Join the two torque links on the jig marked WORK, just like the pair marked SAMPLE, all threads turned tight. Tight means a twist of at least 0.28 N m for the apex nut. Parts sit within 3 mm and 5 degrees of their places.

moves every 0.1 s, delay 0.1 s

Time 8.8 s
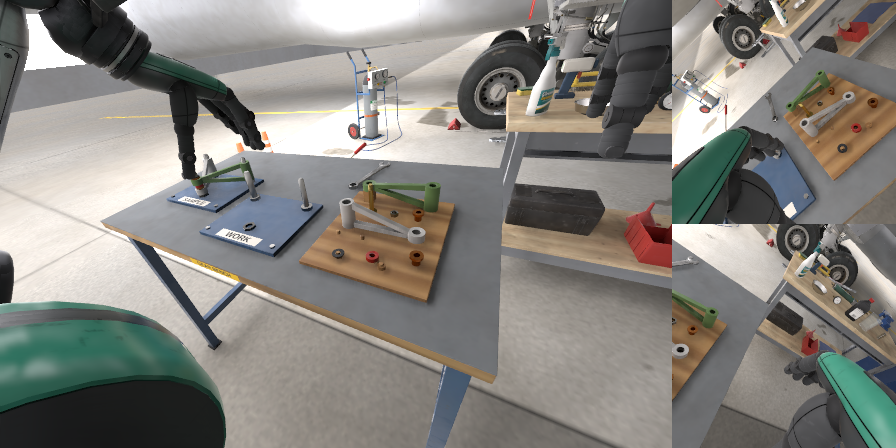C534 R556515312500600501560500580096t515488623i521606624m504606625r487607622l472604602e591496229 L452521345501600500441501420096t515512623i521394624m504394625r487393622l472396602e387534296 E537525

hold
B500502501
B501506503
B501513505
B502520508
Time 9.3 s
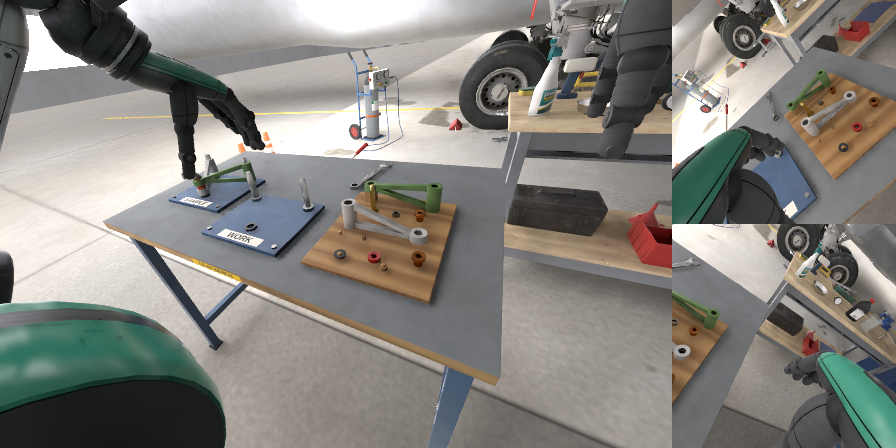C534 R556515312500600501560500580096t515488623i521606624m504606625r487607622l472604602e591496228 L452521345500600501441501420096t515512623i521394624m504394625r487393622l472396602e387534296 E537525

R497500502 B502526511
B503532514
B503538517
B503543519
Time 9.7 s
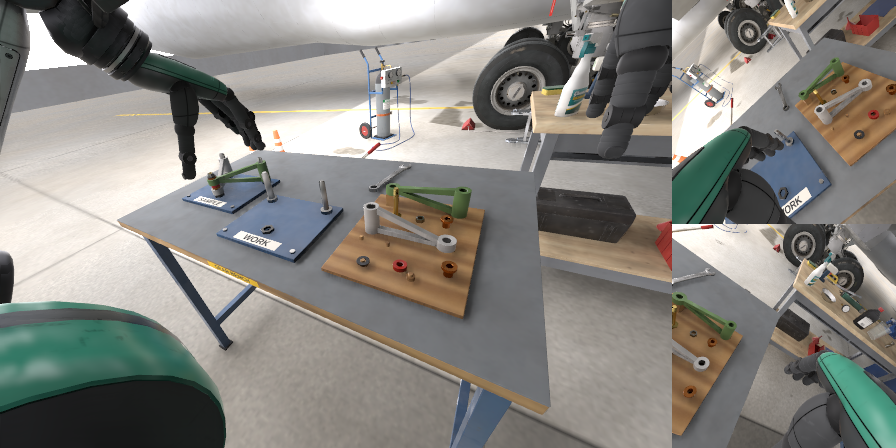C534 R556515312500600501560500580096t515488623i521606624m504606625r487607622l472604602e592496227 L452521345500600500441501420096t515512623i521394624m504394625r487393622l472396602e389534296 E537525

B504547521
B504552522
B504556524
B504559526
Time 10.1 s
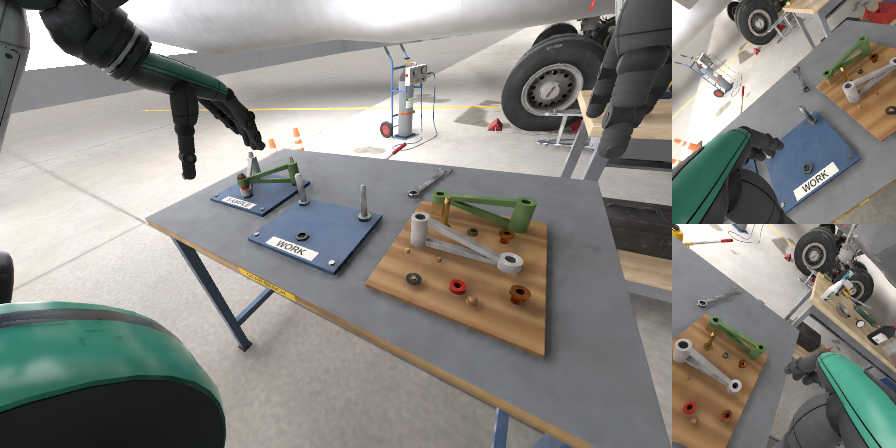C534 R556515312500600501560500580096t515488623i521606624m504606625r487607622l472604602e593496226 L452521345500600500441501420096t515512623i521394624m504394625r487393622l472396602e390534295 E537525

B505561527
B505563528
B505565528
B504566529
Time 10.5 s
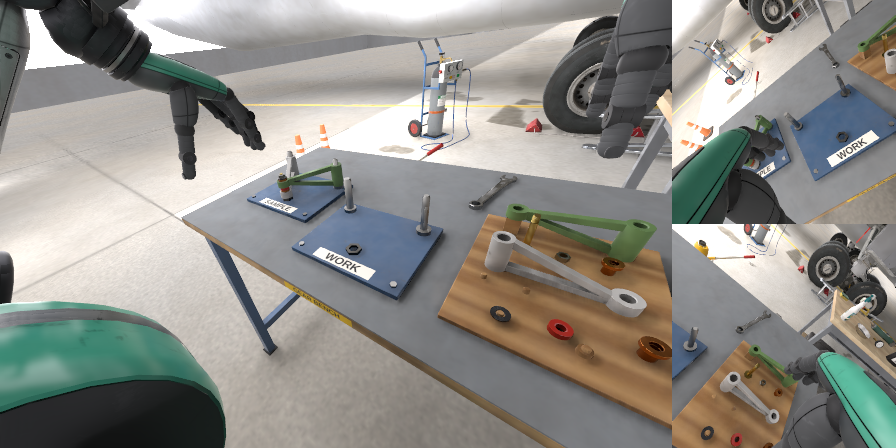C534 R556515312500600500560500580096t515488623i521606624m504606625r487607622l472604602e594496225 L452521345501600500441501420096t515512623i521394624m504394625r487393622l472396602e390534295 E537525

B504566528
L499499499 B504564528
B505563528
B505561527
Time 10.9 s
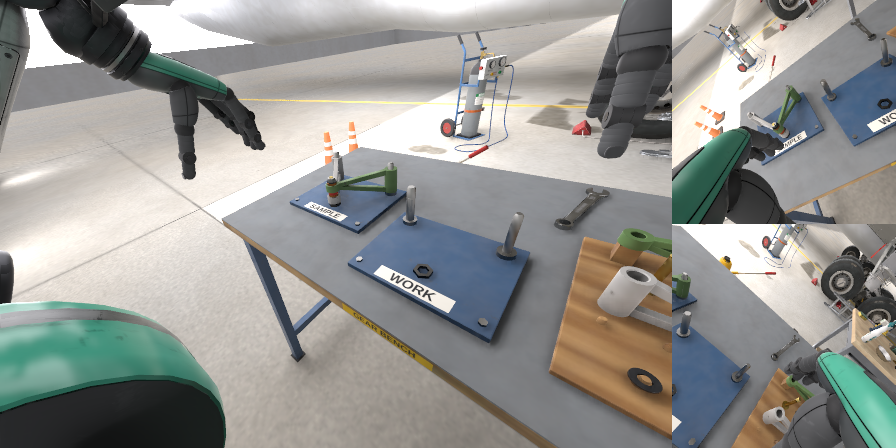C535 R556515312500600500560500580096t515488623i521606624m504606625r487607622l472604602e594496225 L452521345501600500441501420096t515512623i521394624m504394625r487393622l472396602e391534295 E537525

B505558525
B504555524
B504551523
B504547520
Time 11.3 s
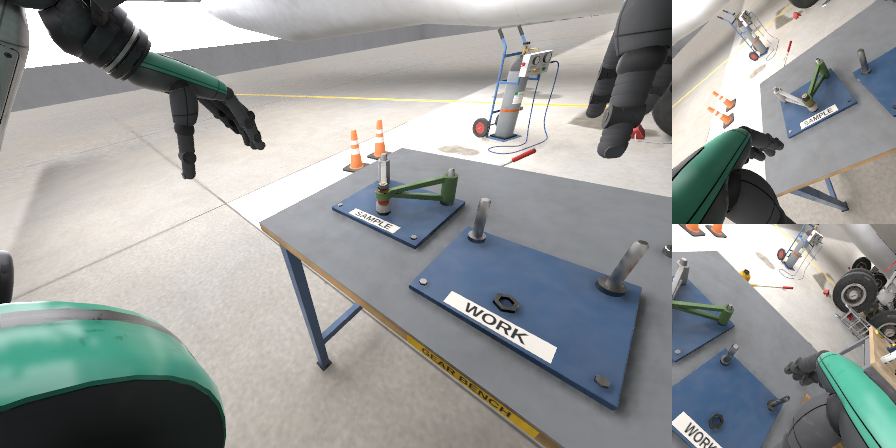C535 R556515312500600500560500580096t515488623i521606624m504606625r487607622l472604602e593496226 L452521345501600500441501420096t515512623i521394624m504394625r487393622l472396602e390534295 E537525

B503542518
B503536516
B503530514
B502524511
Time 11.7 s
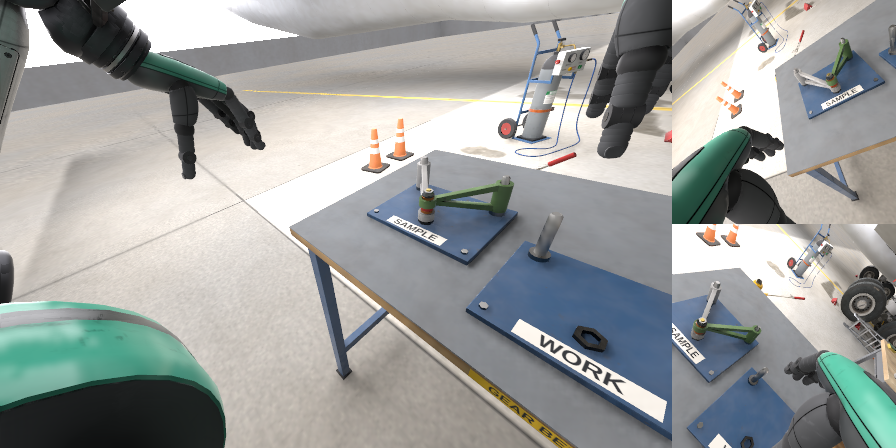C535 R556515312500600500560500580096t515488623i521606624m504606625r487607622l472604602e593496227 L452521345501600500441501420096t515512623i521394624m504394625r487393622l472396602e389534295 E537525

B501518508
B501512505
hold
hold
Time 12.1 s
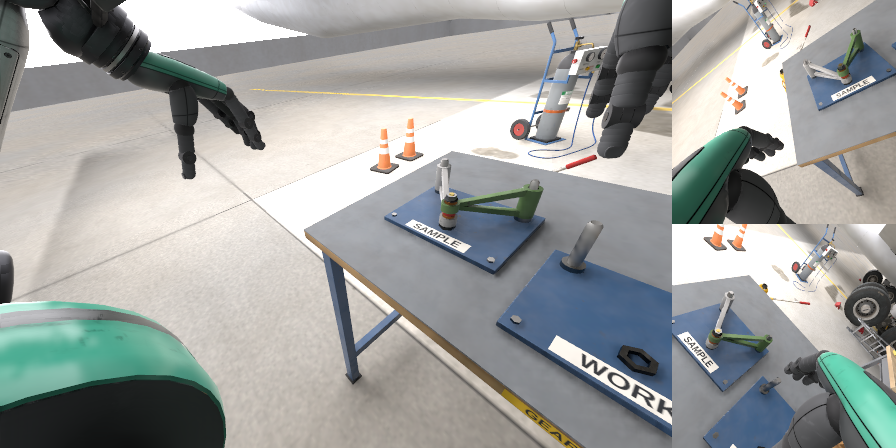C535 R556515312500600500560500580096t515488623i521606624m504606625r487607622l472604602e592496228 L452521345501600500441501420096t515512623i521394624m504394625r487393622l472396602e388534296 E537525

hold
hold
hold
hold
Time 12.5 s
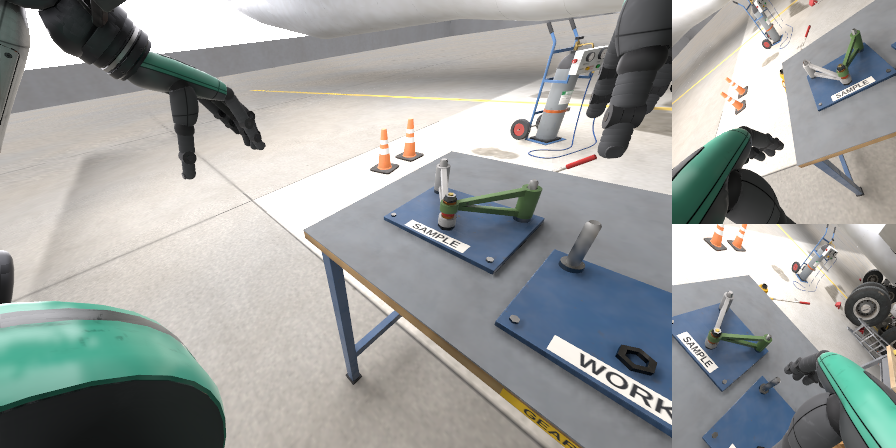C534 R556515312500600501560500580096t515488623i521606624m504606625r487607622l472604602e591496229 L452521345501600500441501420096t515512623i521394624m504394625r487393622l472396602e387534296 E537525

E494500
E475502
E446504
E412506
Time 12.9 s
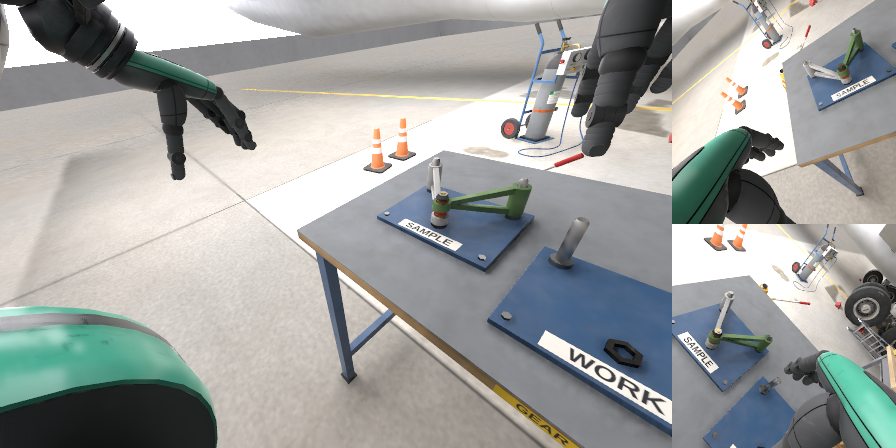C535 R552515315500600500556500583096t515488623i521606624m504606625r487607622l472604602e591496233 L446521342501600500445501417096t515512623i521394624m504394625r487393622l472396602e384534291 E535526

E381507
E360509
E349509
E351509
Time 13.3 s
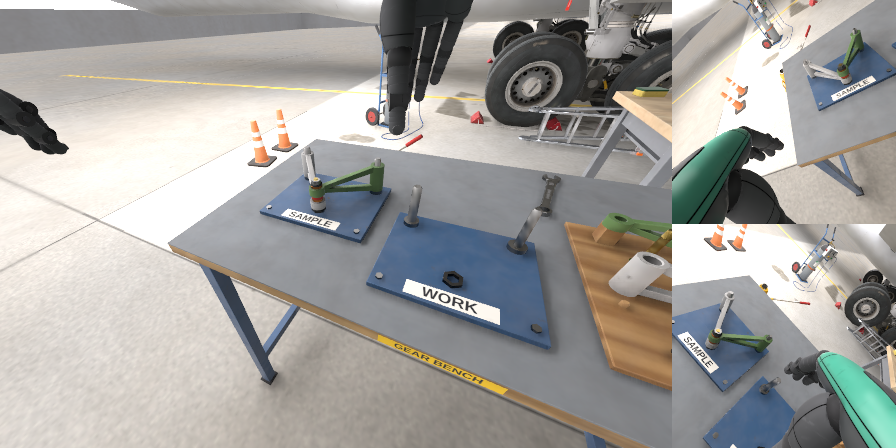C539 R506514331500600500511500599096t515488623i521606624m504606625r487607622l472604602e578495277 L400520306500600501490501401096t515512623i521394624m504394625r487393622l472396602e368533232 E506527

E365508
E390507
E424505
hold
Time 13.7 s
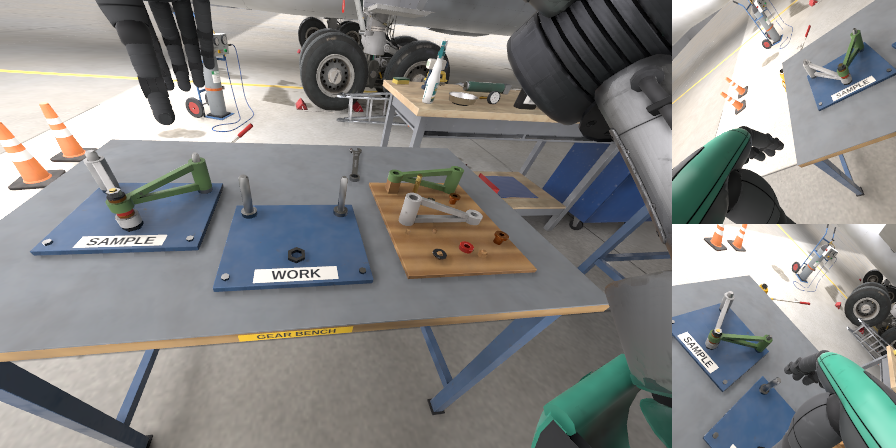C540 R451514322500600500458500591096t515488623i521606624m504606625r487607622l472604602e542495313 L374520245500600501543501410096t515512623i521394624m504394625r487393622l472396602e386533165 E475529

hold
hold
hold
hold
hold
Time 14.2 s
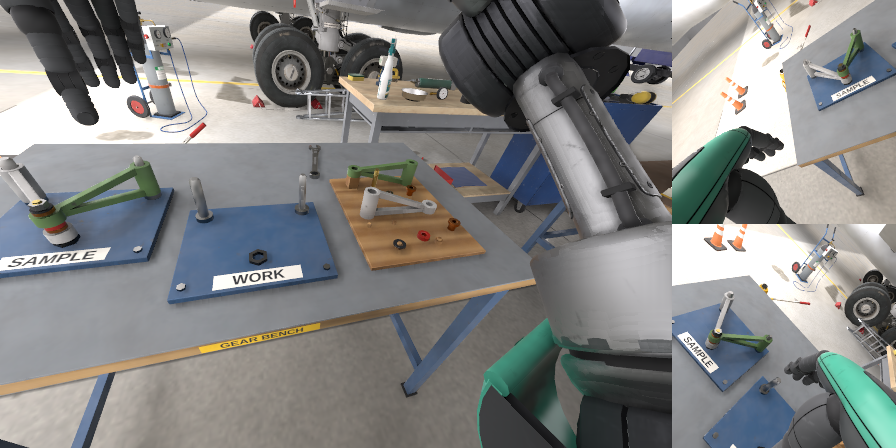C540 R443515317500600500449500586096t515488623i521606624m504606625r487607622l472604602e533495317 L373520233500600501551501414096t515512623i521394624m504394625r487393622l472396602e393533154 E469530

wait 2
R500501500499500500500
R500503499497500500500
R501505499495499500500
R501506498492499501500e505502502
R500508498490499501500e506502502
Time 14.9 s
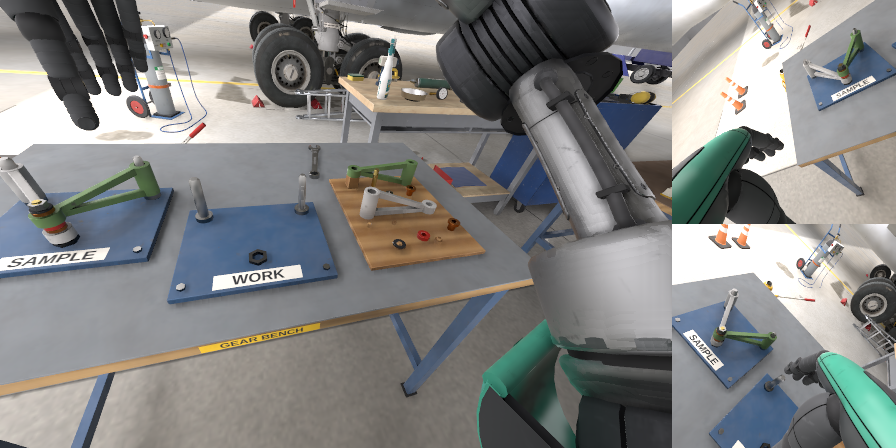C540 R443516316500600495448504586096t515488623i521606624m504606625r487607622l472604602e534496317 L373520233500600501551501414096t515512623i521394624m504394625r487393622l472396602e393533154 E469530

R500509497488498501500e507503503
R500511496485498502500e507507505
R501511495483499503500e508509506
R501511494480499503500e509510506
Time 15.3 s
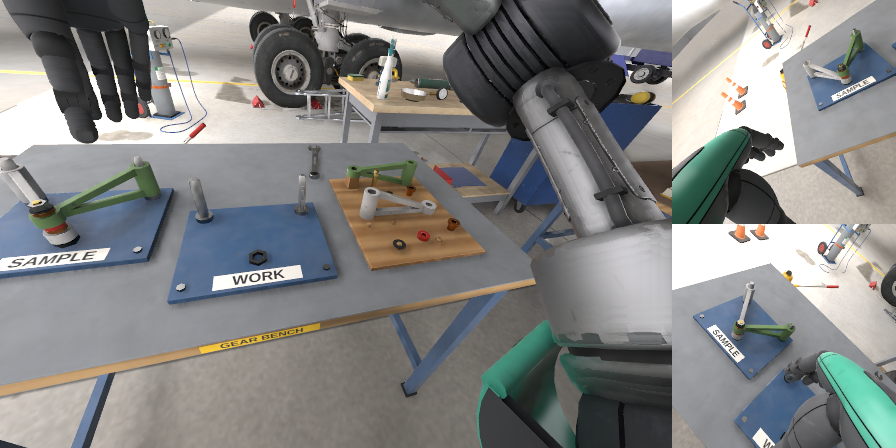C539 R443520314497597476446519582096t515488623i521606624m504606625r487607622l472604602e536498319 L373520233500600501551501414096t515512623i521394624m504394625r487393622l472396602e393533154 E469530

R500508494478499504500e510508505
R500506494476500505500e511508505
R499503494474501507500e513511506
R499499495472502508500e514512506
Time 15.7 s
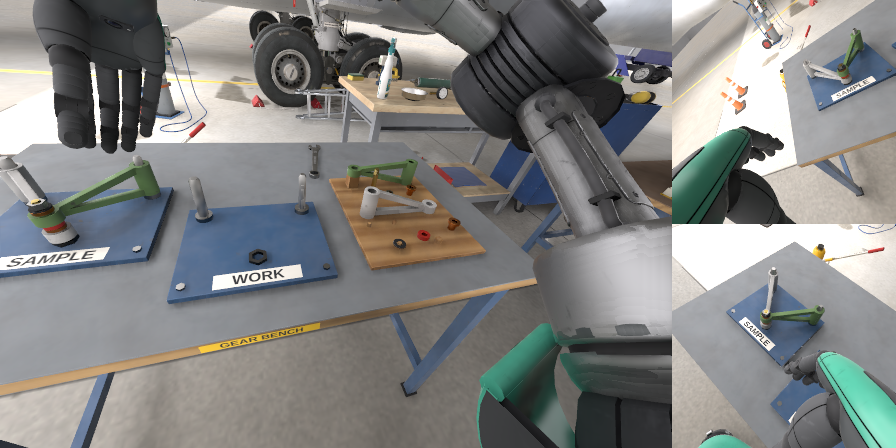C540 R442523310492584446444541572096t515488623i521606624m504606625r487607622l472604602e540501321 L373520233500600501551501414096t515512623i521394624m504394625r487393622l472396602e393533154 E469530

R498494498470504510500e514513506
R498489502468506511500e515515506
R498485508467508512500e517515505
R498480516466510513500e518516505
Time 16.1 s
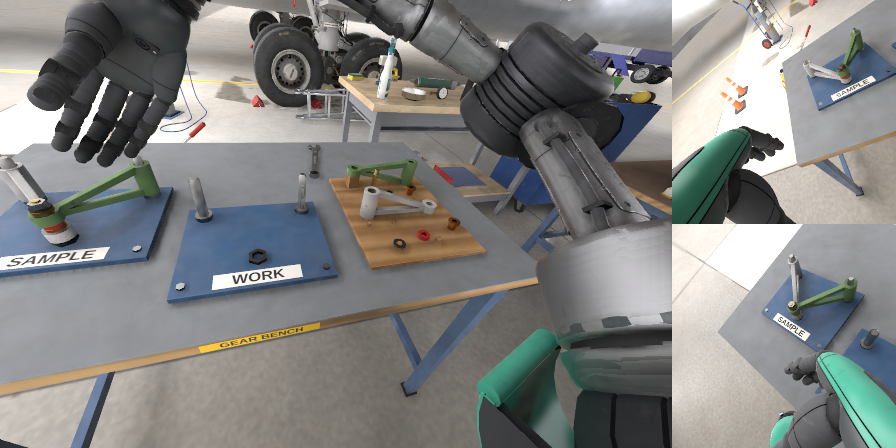C540 R441519309477550416440561552096t515488623i521606624m504606625r487607622l472604602e546507323 L373520233500600501551501414096t515512623i521394624m504394625r487393622l472396602e393533154 E469530

R499476525465513515500e519515504
R501474536463516515500e520516503
R504473547462518515500e520516502
R509475560462520516500e521517501
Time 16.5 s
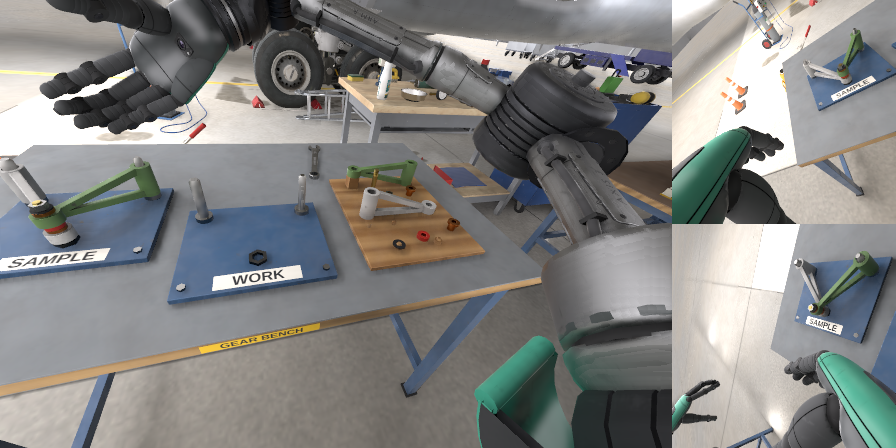C539 R440507321455496411434569531096t515488623i521606624m504606625r487607622l472604602e554513325 L373520233500600501551501414096t515512623i521394624m504394625r487393622l472396602e393533154 E469530

R515478573462523516500e523517499
R525482588459529515500e527517497
R532486591459535511500e533517494
R537489581462536507500e534512492
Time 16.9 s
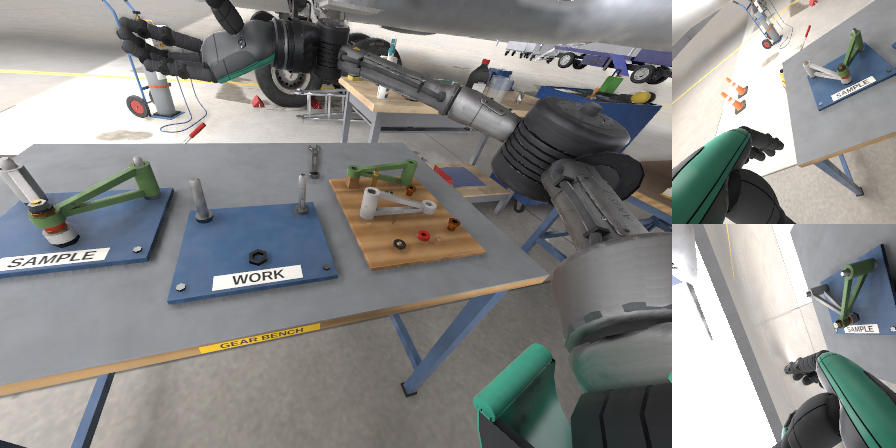C539 R447496355435442451428567518096t515488623i521606624m504606625r487607622l472604602e563520325 L373520233500600501551501414096t515512623i521394624m504394625r487393622l472396602e393533154 E469530

R542488566466534506500e536509488
R549486557468532509500e535508486
R559488552469532513500e533507485
R568490547470531517500
